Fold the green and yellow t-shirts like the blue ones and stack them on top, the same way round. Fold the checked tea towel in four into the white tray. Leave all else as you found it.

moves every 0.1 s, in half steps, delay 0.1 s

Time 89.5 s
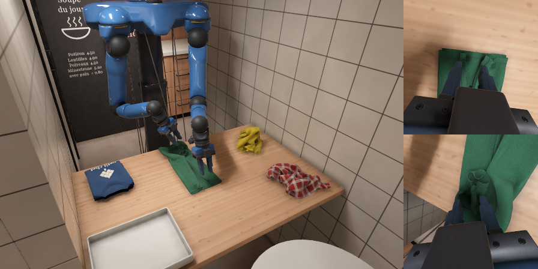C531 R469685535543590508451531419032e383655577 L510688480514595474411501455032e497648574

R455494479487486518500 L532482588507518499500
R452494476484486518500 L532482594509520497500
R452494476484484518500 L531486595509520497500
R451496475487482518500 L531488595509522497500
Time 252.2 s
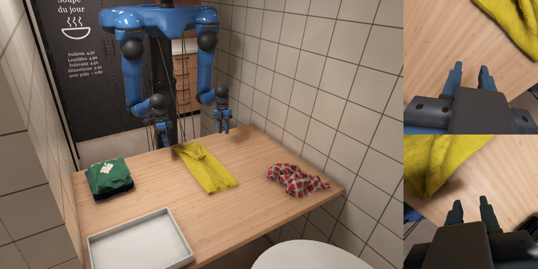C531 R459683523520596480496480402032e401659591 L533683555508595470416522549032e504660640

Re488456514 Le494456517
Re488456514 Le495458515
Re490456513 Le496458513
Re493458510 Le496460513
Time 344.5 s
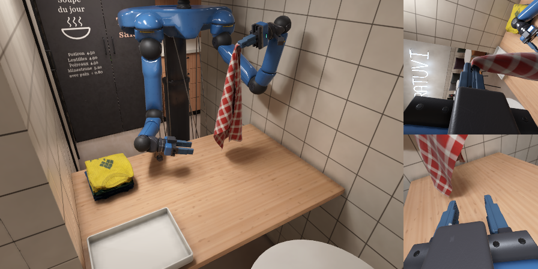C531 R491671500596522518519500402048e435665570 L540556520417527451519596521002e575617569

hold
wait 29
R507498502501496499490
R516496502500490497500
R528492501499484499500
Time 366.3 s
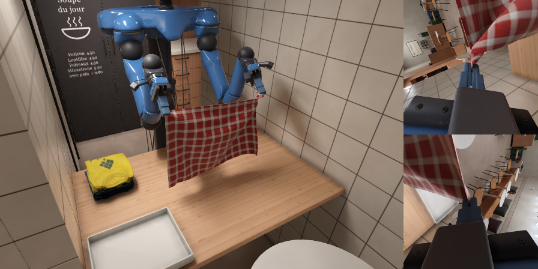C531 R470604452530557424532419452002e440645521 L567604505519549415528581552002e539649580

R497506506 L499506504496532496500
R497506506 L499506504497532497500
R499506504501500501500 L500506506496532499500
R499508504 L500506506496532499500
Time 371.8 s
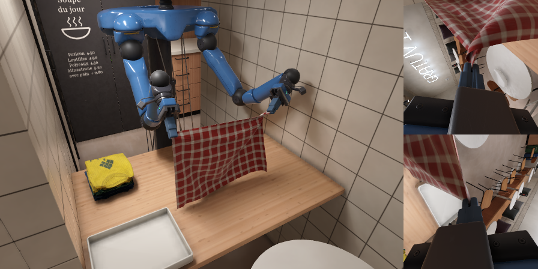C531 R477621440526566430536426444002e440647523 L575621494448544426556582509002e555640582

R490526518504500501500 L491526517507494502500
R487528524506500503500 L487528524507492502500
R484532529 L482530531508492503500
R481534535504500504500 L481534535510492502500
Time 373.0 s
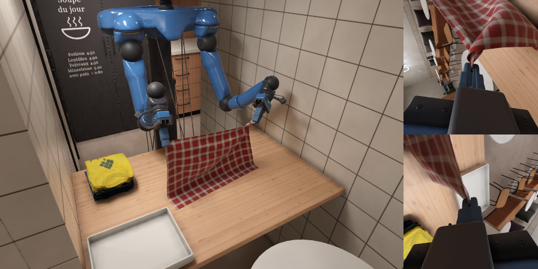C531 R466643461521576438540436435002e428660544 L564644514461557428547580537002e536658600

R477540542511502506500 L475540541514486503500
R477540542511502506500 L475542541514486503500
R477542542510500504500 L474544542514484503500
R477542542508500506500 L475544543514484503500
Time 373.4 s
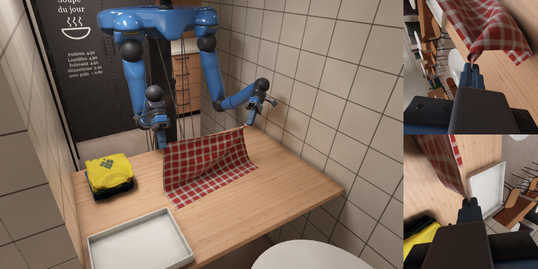C531 R461653470518581444542443430002e424663553 L558653523468564430541576550002e526663608

R475542543510500507500 L475542543516484502500
R476542545511500506500 L474540542517484503500
R477542542511502506500 L474540542515484505500
R477540542511502506500 L475540541514486503500
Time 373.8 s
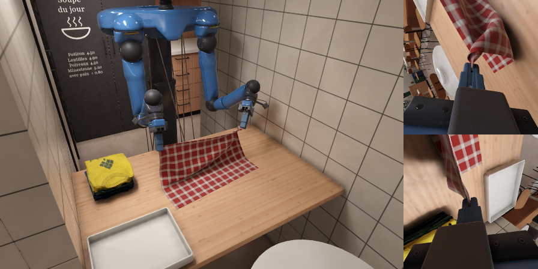C531 R456662480514586450544450426002e418665562 L552662533475571434532570563002e516665617

R477540542510500504500 L475540541517486503500
R476542545510500504500 L475540543518484505500
R474546548511500506500 L472540546520484503500
R472548549511500506500 L471542548521484505500
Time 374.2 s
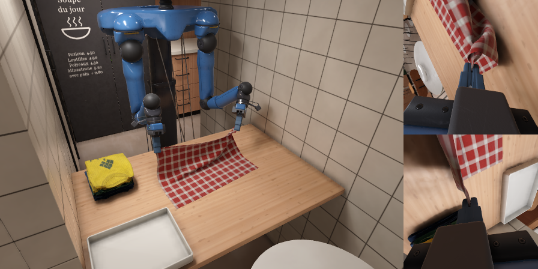C531 R450672489510590457546457422002e413666573 L547671542481578441522562575002e507666625

R472548549510500504500 L469542549523482506500
R474546550510502504500 L471542550523482506500
R474546550510502507500 L469542549523484506500
R474544548510500507500 L472540546523484506500
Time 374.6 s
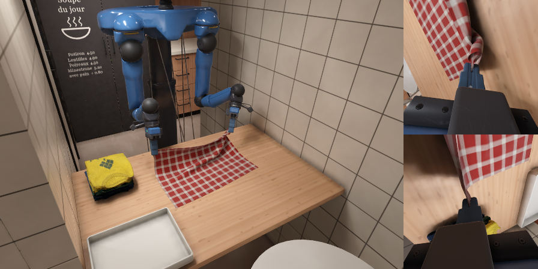C531 R444682500506593464546465419002e406664585 L540681553484586452509549586002e498665633

R474542545510500504500 L474538542520484506500
R477538539510500504500 L477534539518486505500
R481532535507500504500 L480528534515488505500
R485526528506500503500 L482522528513490504500
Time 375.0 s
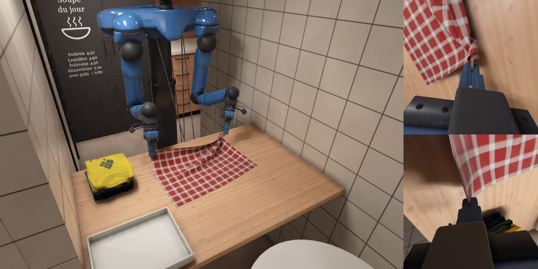C531 R439691510502596470548473416002e401662594 L535689562486592464497536593002e494663640

R490520521 L488516520510494504500
R493512513504502501500 L493510513507496502500
L497504506504498501500
R500500500
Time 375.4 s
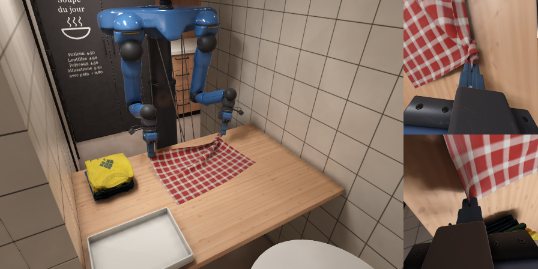C531 R437695514501596473547476415002e400661597 L532692566485594469492530595002e492663642

hold
L500500500
hold
hold
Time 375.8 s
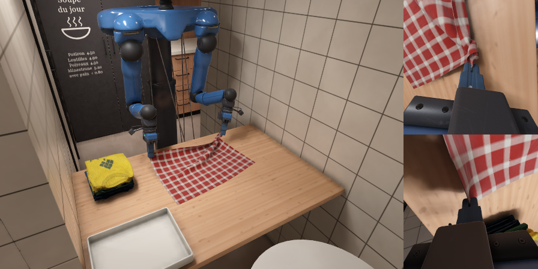C531 R437695514501596473547476415002e400661597 L532692566485594469492530595002e493663642

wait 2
L500500500500500500534
hold
L500502503
L500502506
L503502506
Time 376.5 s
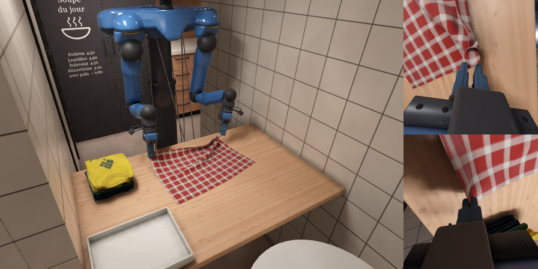C531 R437695514501596473547476415002e400661597 L532692567485594469492530595027e492662642

L507498507
L511496509
L515492510
L520490512
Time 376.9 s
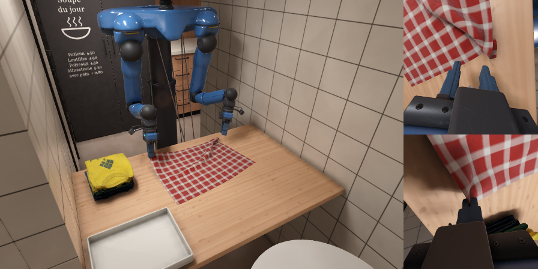C531 R437695514501596473547476415002e400661597 L535692568485594469492530595036e491663641

L520488512
L521488510499498499500
L520490509499494499500
L518490505500490497500
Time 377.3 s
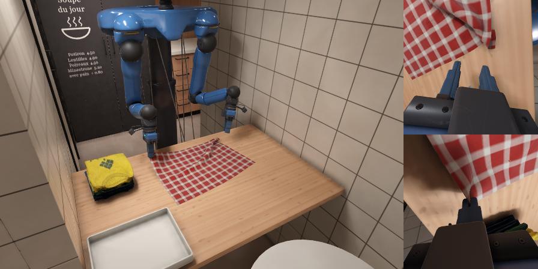C531 R437695514501596473547476415002e400661597 L539689571486594468490531595036e491663638

L518490502500482497500
L520490500499474496500
L520492498499472496500
L517492498499474496500
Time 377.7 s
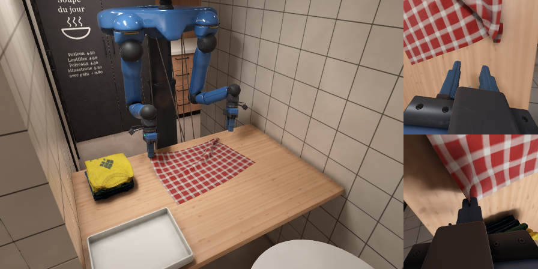C531 R437695514501596473547476415002e400661597 L543687571494594466475531591036e491663638

L514494497497480497500
L508496500497486497500
L504498499
hold
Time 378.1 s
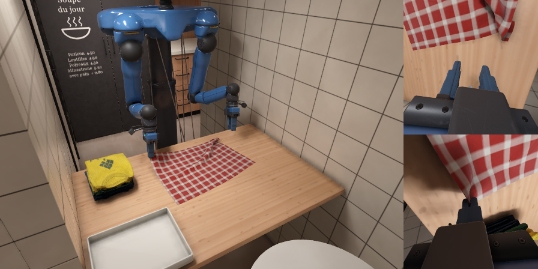C531 R437695514501596473547476415002e400661597 L546686570500593464465534588036e490663639

hold
hold
L500504492506494500500
L502508479510488502500
L505516465514484503500
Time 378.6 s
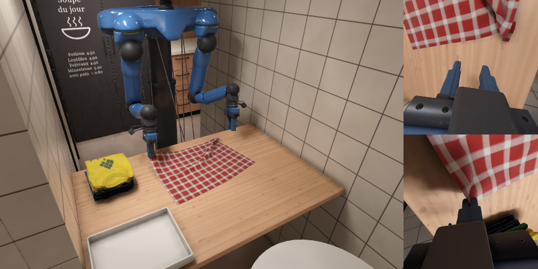C531 R437695514501596473547476415002e400661597 L546687569501594467462531587036e493663638

L507522455520480503500
L507524449521476505500
L505524448521476505500
L505524448520476503500
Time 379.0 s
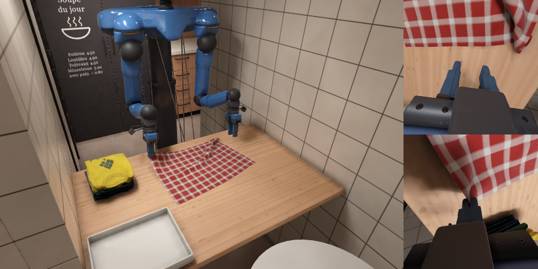C531 R437695514501596473547476415002e400661597 L547692559502598481448517583036e505666628

L505526448516478502500
L504528449514480503500
L504528455514484503500
L503526466511490503500
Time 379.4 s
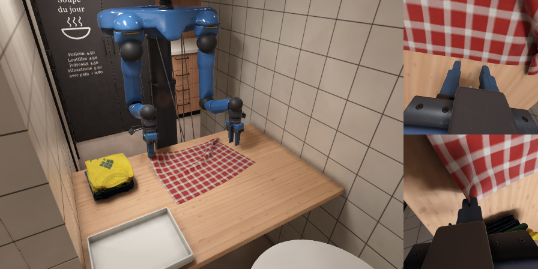C531 R437695514501596473547476415002e400661597 L548698547502600495435506575036e512665616

L503524477506496503500
L502522484503500503500
L499520487
L500518489
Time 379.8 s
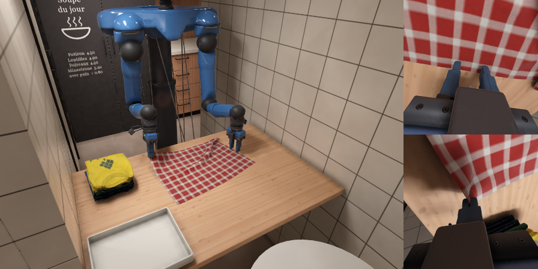C531 R437695514501596473547476415002e400661597 L548704542500600500432500574036e514665612

L502516490500500500500
L500512494
L500508497
L501506499
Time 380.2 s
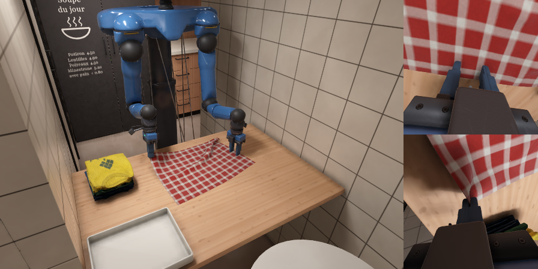C531 R437695514501596473547476415002e400661597 L549707541500600500432500574036e514665611

hold
L501504499
L503506497
L506506494
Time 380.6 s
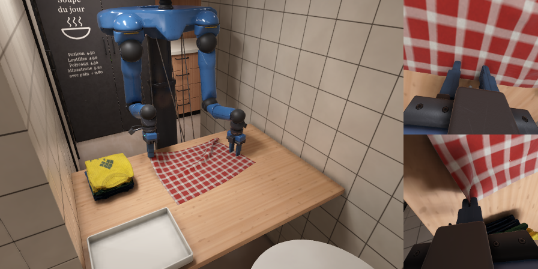C531 R437695514501596473547476415002e400661597 L549707541500600500432500574036e514665611

L510506493
L514506492
L519506490
L520506489
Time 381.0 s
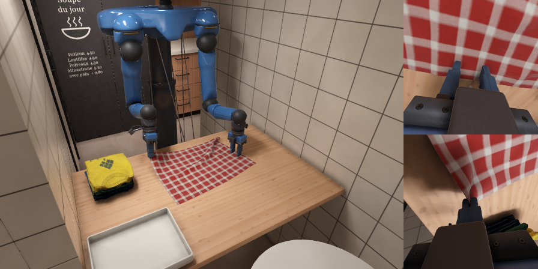C531 R437695514501596473547476415002e400661597 L551707539500600500432500574036e516664608

L520506489
L519506490
L519506490
L520506489499506499500
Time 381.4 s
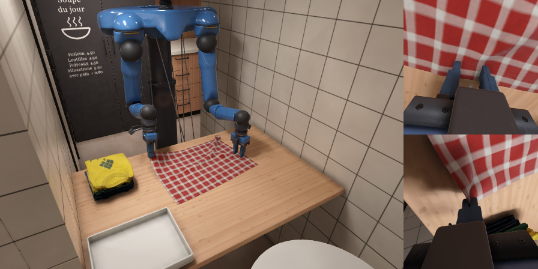C531 R437695514501596473547476415002e400661597 L555707537500600500432500574036e518663605

L520506489500512500500
L520506489500516500500
L521506488499518499500
L520506489499518499500
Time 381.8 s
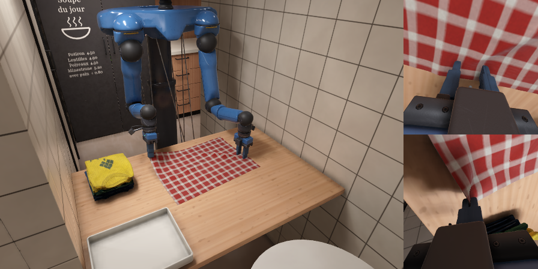C531 R437695514501596473547476415002e400661597 L559707534500600500439500580036e520662602

L517506492500518500500
L513506493500516500500
L509506495500510500500
L506506497
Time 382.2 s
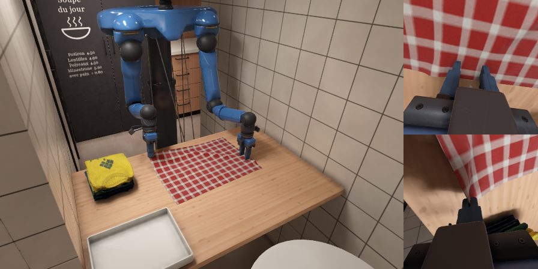C531 R437695514501596473547476415002e400661597 L561707532500600500449500586036e522662600

L504506499499502499500
hold
hold
hold
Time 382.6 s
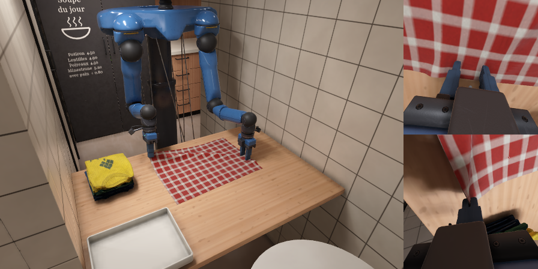C531 R437695514501596473547476415002e400661597 L562707532501600500451500587036e522662600

hold
L501498501500500500495
L500488503
L500476506
L496470510
L493472513497500500500
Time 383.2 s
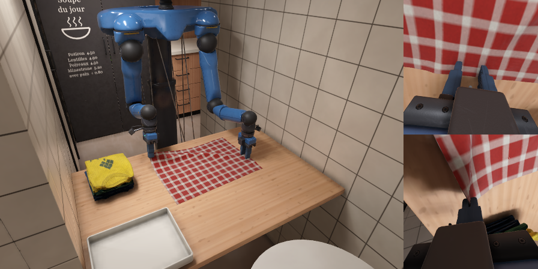C531 R437695514501596474547476415002e400661597 L562703533501600500451500587031e522662600

L490476515494500497500
L484480529494500497500
L477482542494500497500
L471484553494500497500
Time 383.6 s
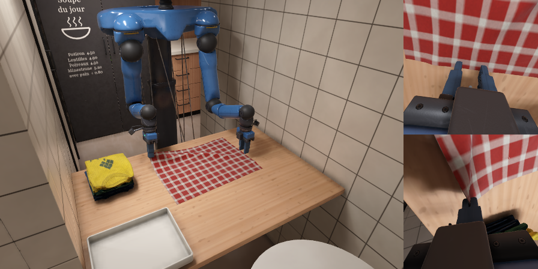C531 R437695514501596473547476415002e400661597 L559698538502600496451505587031e518664607

L466486560494500497500
L463490563494500497500
L462492564496500496500
L465496562499500499500
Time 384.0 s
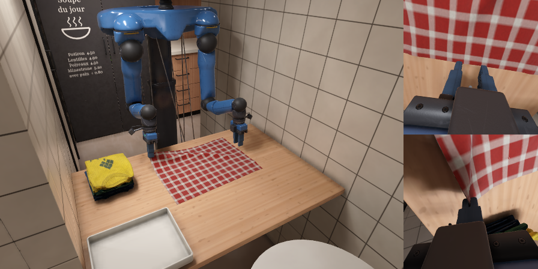C531 R437695514501596473547476415002e400661597 L551696551505599491451510586031e509666622

L469500557501500501500
L469506557
L468510559501498501500
L469512560501496501500
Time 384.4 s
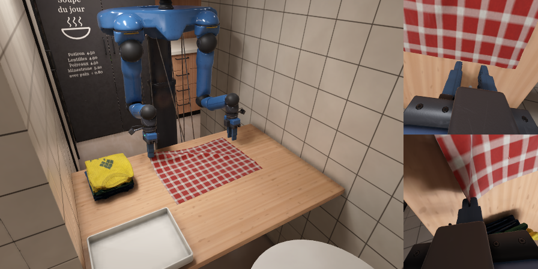C531 R437695514501596473547476415002e400661597 L544696565505599491451510586031e501665635

L472512555501496501500
L479510542501496501500
L485506528503498503500
L493504513
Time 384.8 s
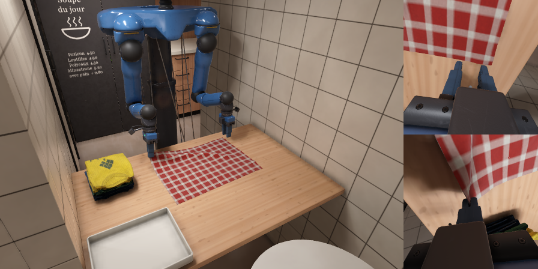C531 R437695514501596473547476415002e400661597 L539698575504600492448509585031e494662644

hold
hold
hold
L496504501503500500497
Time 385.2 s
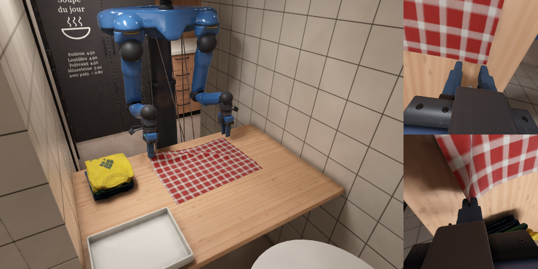C531 R437695514501596473547476415002e400661597 L538699576504600493448508585031e494662645

L491512503504498501500
L489520505506498503500
L486524505506498503500
L486522505
